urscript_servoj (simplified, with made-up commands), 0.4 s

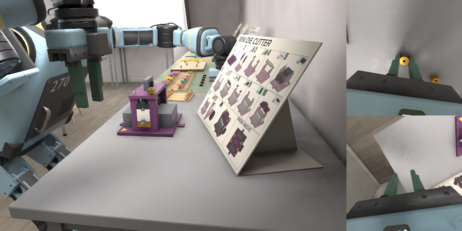R joints 149 78 -93 128 109 -105 64, 369 -355 188, 0 0 -100, 20 98 0, 34. L joints 121 35 -95 76 90 -85 -50, 616 245 17, 0 1 -100, 100 -1 0, 24. Torso joints 333. Base. Camera 607 -793 311, -18 93 -33, 98 17 -4
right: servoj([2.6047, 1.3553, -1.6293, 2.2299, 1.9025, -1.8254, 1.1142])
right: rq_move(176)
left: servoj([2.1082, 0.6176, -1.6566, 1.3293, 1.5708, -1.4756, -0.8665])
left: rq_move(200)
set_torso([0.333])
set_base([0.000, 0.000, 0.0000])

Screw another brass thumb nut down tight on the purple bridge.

right: servoj([2.5965, 1.3586, -1.6351, 2.2338, 1.8947, -1.8178, 1.1124])
left: servoj([2.1886, 0.6223, -1.6367, 1.3610, 1.6204, -1.5569, -0.7883])
left: rq_move(227)
set_torso([0.336])
